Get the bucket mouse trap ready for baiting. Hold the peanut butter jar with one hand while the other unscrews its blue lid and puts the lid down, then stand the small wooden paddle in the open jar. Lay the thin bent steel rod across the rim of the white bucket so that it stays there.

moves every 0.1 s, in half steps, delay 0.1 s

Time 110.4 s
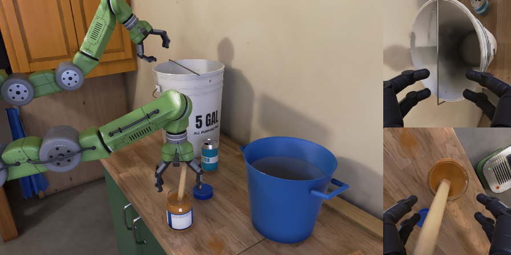C524 R484633438500600500400500498100t518442646i518558646m482558647r482442647e412587416 L466553553559577524429564471055t518536635i518465635m482465635r482535635e383565517

hold
hold
hold
hold
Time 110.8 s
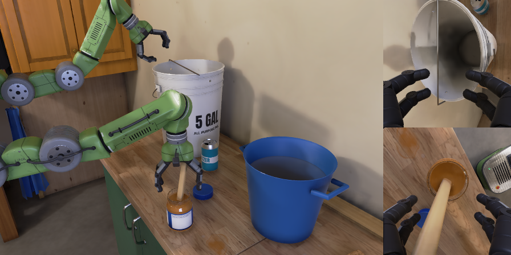C524 R484633438500600500400500498100t518442646i518558646m482558647r482442647e412587416 L466553553559577524429564471055t518536635i518465635m482465635r482535635e383565517

hold
hold
hold
hold
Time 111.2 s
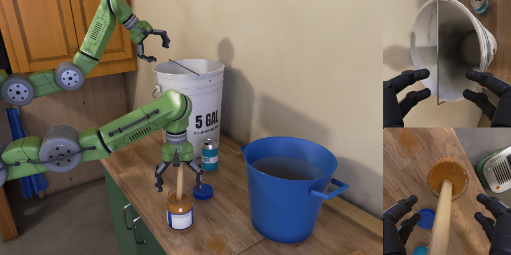C524 R484633438500600500400500498100t518442646i518558646m482558647r482442647e412587416 L466553553559577524429564471055t518536635i518465635m482465635r482535635e383565517

hold
hold
hold
hold
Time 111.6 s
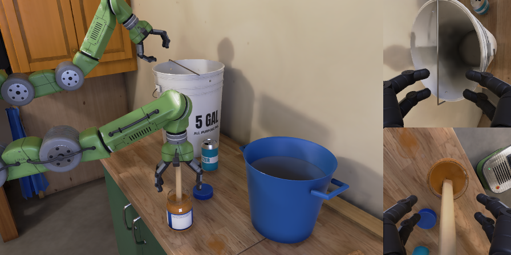C524 R484633438500600500400500498100t518442646i518558646m482558647r482442647e412587416 L466553553559577524429564471055t518536635i518465635m482465635r482535635e383565517

hold
hold
hold
hold
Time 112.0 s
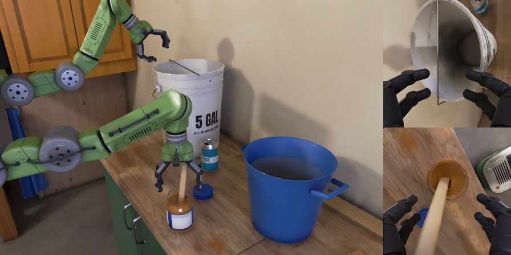C524 R484633438500600500400500498100t518442646i518558646m482558647r482442647e412587416 L466553553559577524429564471055t518536635i518465635m482465635r482535635e383565517

hold
hold
hold
hold
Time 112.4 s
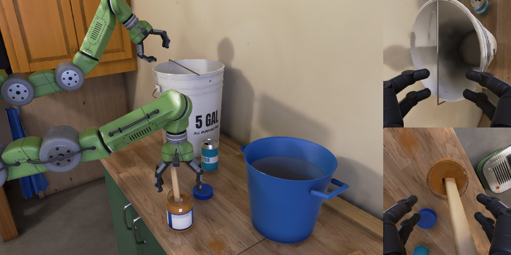C524 R484633438500600500400500498100t518442646i518558646m482558647r482442647e412587416 L466553553559577524429564471055t518536635i518465635m482465635r482535635e383565517

hold
hold
hold
hold
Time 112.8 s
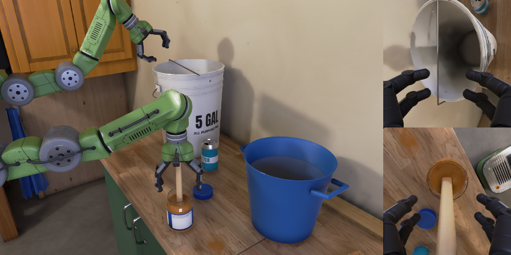C524 R484633438500600500400500498100t518442646i518558646m482558647r482442647e412587416 L466553553559577524429564471055t518536635i518465635m482465635r482535635e383565517

hold
hold
hold
hold
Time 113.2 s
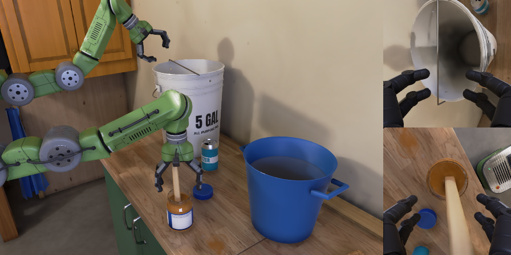C524 R484633438500600500400500498100t518442646i518558646m482558647r482442647e412587416 L466553553559577524429564471055t518536635i518465635m482465635r482535635e383565517

hold
hold
hold
hold
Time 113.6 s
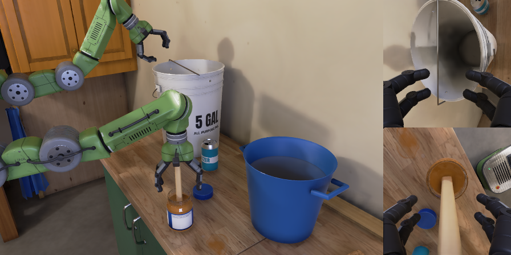C524 R484633438500600500400500498100t518442646i518558646m482558647r482442647e412587416 L466553553559577524429564471055t518536635i518465635m482465635r482535635e383565517

hold
hold
hold
hold
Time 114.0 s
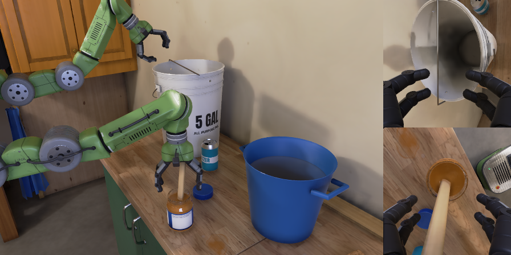C524 R484633438500600500400500498100t518442646i518558646m482558647r482442647e412587416 L466553553559577524429564471055t518536635i518465635m482465635r482535635e383565517

hold
hold
hold
hold
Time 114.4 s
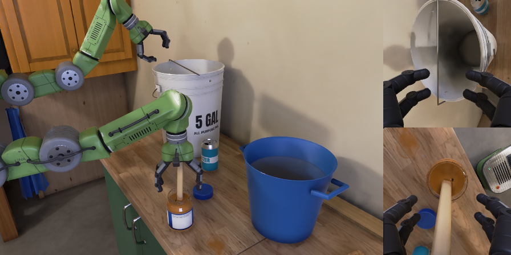C524 R484633438500600500400500498100t518442646i518558646m482558647r482442647e412587416 L466553553559577524429564471055t518536635i518465635m482465635r482535635e383565517

hold
hold
hold
hold
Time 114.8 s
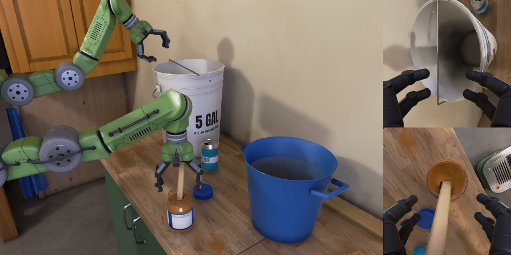C524 R484633438500600500400500498100t518442646i518558646m482558647r482442647e412587416 L466553553559577524429564471055t518536635i518465635m482465635r482535635e383565517

hold
hold
hold
hold
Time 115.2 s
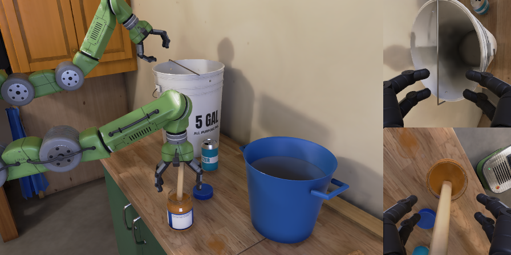C524 R484633438500600500400500498100t518442646i518558646m482558647r482442647e412587416 L466553553559577524429564471055t518536635i518465635m482465635r482535635e383565517

hold
hold
hold
hold
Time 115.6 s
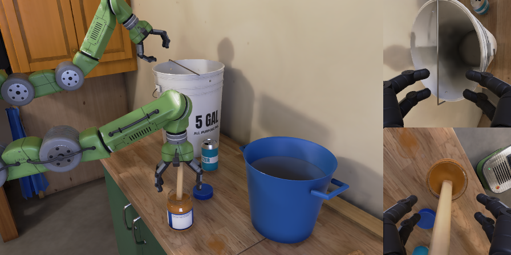C524 R484633438500600500400500498100t518442646i518558646m482558647r482442647e412587416 L466553553559577524429564471055t518536635i518465635m482465635r482535635e383565517

hold
hold
hold
hold
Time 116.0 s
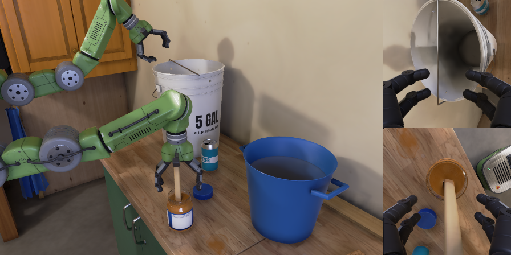C524 R484633438500600500400500498100t518442646i518558646m482558647r482442647e412587416 L466553553559577524429564471055t518536635i518465635m482465635r482535635e383565517

hold
hold
hold
hold
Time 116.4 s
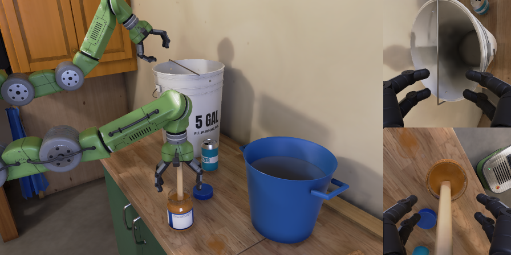C524 R484633438500600500400500498100t518442646i518558646m482558647r482442647e412587416 L466553553559577524429564471055t518536635i518465635m482465635r482535635e383565517

hold
hold
hold
hold
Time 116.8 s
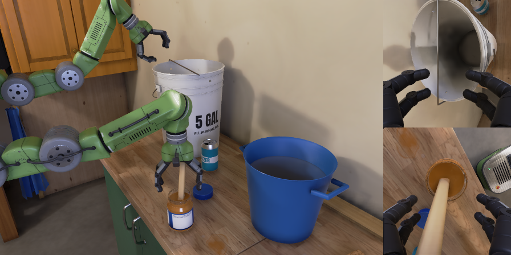C524 R484633438500600500400500498100t518442646i518558646m482558647r482442647e412587416 L466553553559577524429564471055t518536635i518465635m482465635r482535635e383565517

hold
hold
hold
hold
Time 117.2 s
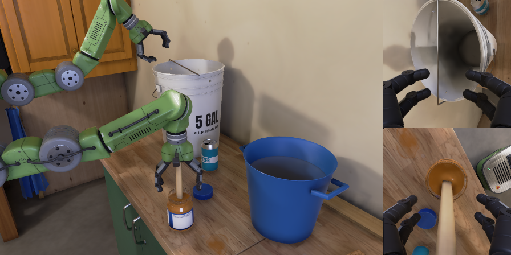C524 R484633438500600500400500498100t518442646i518558646m482558647r482442647e412587416 L466553553559577524429564471055t518536635i518465635m482465635r482535635e383565517

hold
hold
hold
hold
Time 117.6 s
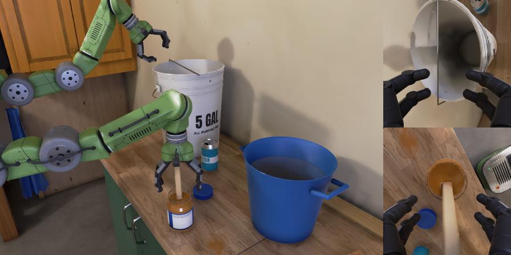C524 R484633438500600500400500498100t518442646i518558646m482558647r482442647e412587416 L466553553559577524429564471055t518536635i518465635m482465635r482535635e383565517

hold
R497502503
R498506504
R499508508
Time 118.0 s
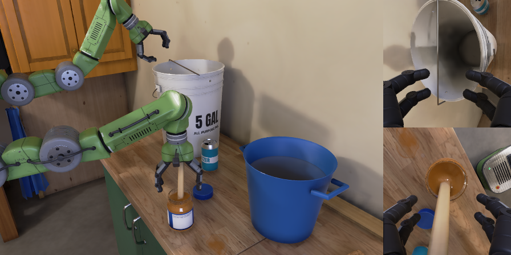C524 R484634439500600500400500498100t518442646i518558646m482558647r482442647e412587416 L466553553559577524429564471055t518536635i518465635m482465635r482535635e383565517

R502510512
R503512513
R502510512
R501506507
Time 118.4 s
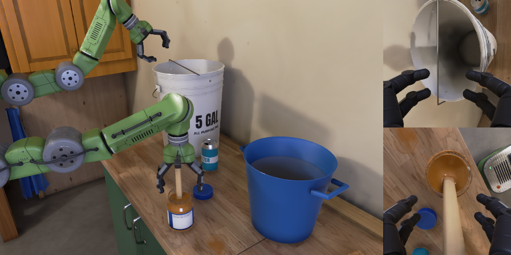C524 R485636441500600500400500498100t518442646i518558646m482558647r482442647e413589417 L466553553559577524429564471055t518536635i518465635m482465635r482535635e383565517

R500506503
hold
R497502500
R497502500
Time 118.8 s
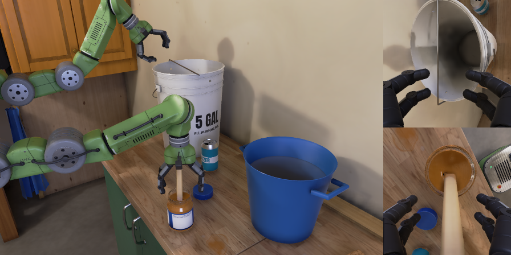C524 R486637442500600500400500498100t518442646i518558646m482558647r482442647e414589417 L466553553559577524429564471055t518536635i518465635m482465635r482535635e383565517

hold
R497502500
hold
R496502501
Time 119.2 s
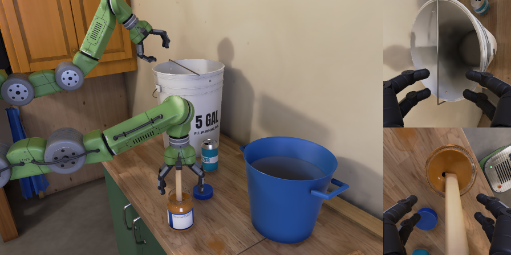C524 R486638442500600500400500498100t518442646i518558646m482558647r482442647e414590417 L466553553559577524429564471055t518536635i518465635m482465635r482535635e383565517

hold
R497502500
hold
hold
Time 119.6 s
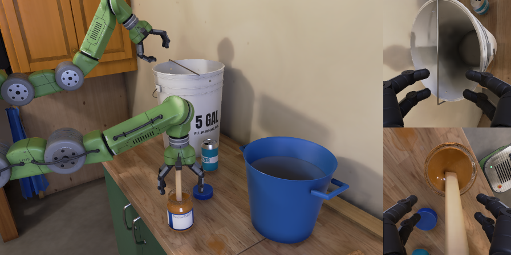C524 R486638442500600500400500498100t518442646i518558646m482558647r482442647e414590417 L465553553559577524429564471055t518536635i518465635m482465635r482535635e383565517

hold
hold
hold
R497502500
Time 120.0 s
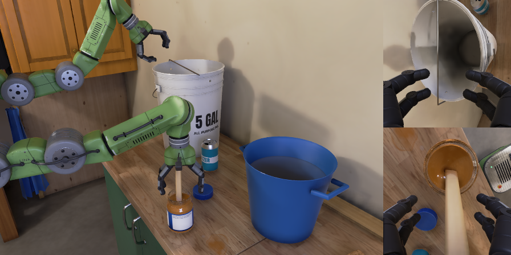C524 R486638442500600500400500498100t518442646i518558646m482558647r482442647e414590417 L466553553559577524429564471055t518536635i518465635m482465635r482535635e383565517

hold
hold
hold
hold
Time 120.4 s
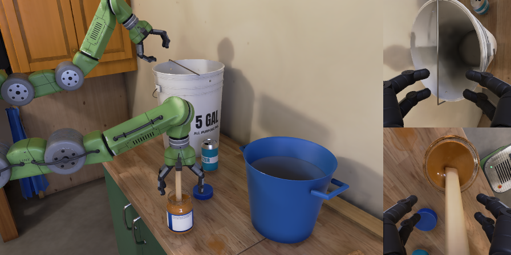C524 R486639442500600500400500498100t518442646i518558646m482558647r482442647e414590417 L466553553559577524429564471055t518536635i518465635m482465635r482535635e383565517

hold
hold
hold
hold
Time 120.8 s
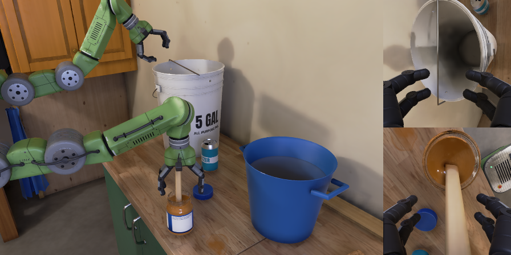C524 R486639442500600500400500498100t518442646i518558646m482558647r482442647e414590417 L466553553559577524429564471055t518536635i518465635m482465635r482535635e383565517

hold
hold
hold
hold
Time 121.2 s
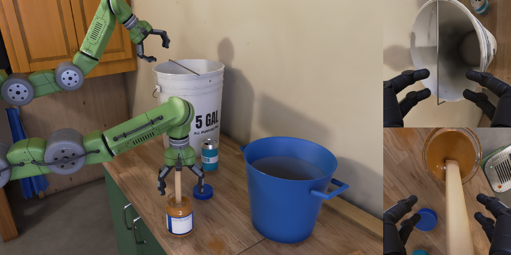C524 R486639442500600500400500498100t518442646i518558646m482558647r482442647e414590417 L466553553559577524429564471055t518536635i518465635m482465635r482535635e383565517

hold
hold
hold
hold
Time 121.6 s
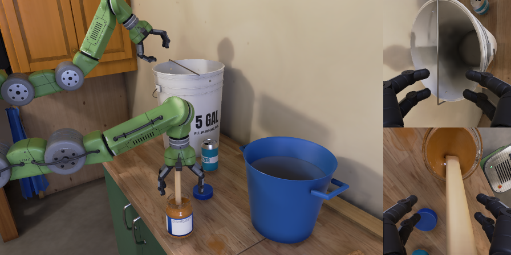C524 R486639442500600500400500498100t518442646i518558646m482558647r482442647e414590417 L466553553559577524429564471055t518536635i518465635m482465635r482535635e383565517

hold
hold
hold
hold
